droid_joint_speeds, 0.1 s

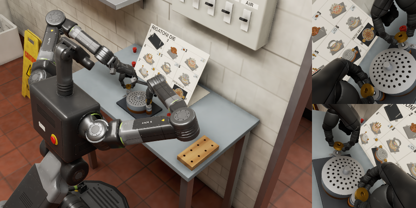R joints 125 50 -110 124 90 -45 41, 430 -78 99, -13 15 -98, 77 64 0, 22, tips 16 26 124, 24 63 125, 6 64 125, -10 42 56, -22 42 51. L joints 132 41 -114 130 72 -57 71, 432 77 98, 0 0 -100, -90 44 0, 22, tips 15 -26 124, 24 -62 126, 6 -63 125, -10 -43 56, -22 -41 51. Torso joints 186. Base. Camera -430 -1054 1245, 51 54 -67, 73 -68 0

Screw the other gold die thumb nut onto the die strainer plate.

[-0.03, -0.03, -0.01, -0.02, -0.03, 0.02, 0.02, 0.92, 0.000, 0.000, 0.000, 0.000, 0.000, 0.000, 0.000, 0.000, 0.000, 0.000, 0.000, 0.000, 0.000, 0.000, 0.000, -0.03, -0.05, 0.01, -0.01, -0.04, -0.01, 0.06, 0.92, 0.000, 0.000, 0.000, 0.000, 0.000, 0.000, 0.000, 0.000, 0.000, 0.000, 0.000, 0.000, 0.000, 0.000, 0.000, 0.000, 0.000, 0.000, 0.00]
